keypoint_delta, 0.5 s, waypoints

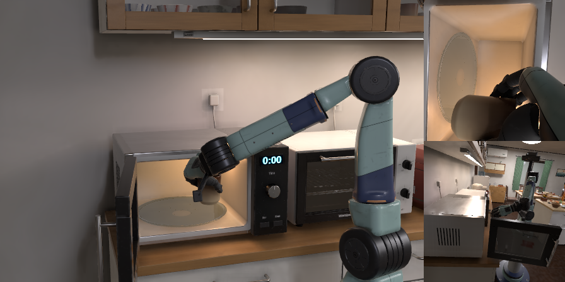R -15 376 1336, 33 64 70, -84 -14 53, 54, tips 16 8 124, 20 77 125, 4 77 125, -13 78 121, -28 73 109. Camera 1428, 0 18 98, 100 0 0

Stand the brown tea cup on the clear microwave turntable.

R493578550504497490538501487t498524497i500487498m500493499r500498500l500500500
